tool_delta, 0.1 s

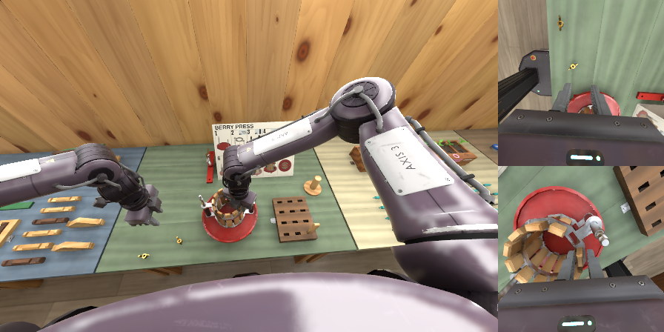R -32 621 279, 0 100 0, 90 0 -43, 21. L -314 556 215, 0 100 1, -7 0 100, 34. Base. Camera 776, 0 79 62, 100 0 0

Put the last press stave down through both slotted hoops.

R499500484 L500500500500500500500 B500500500
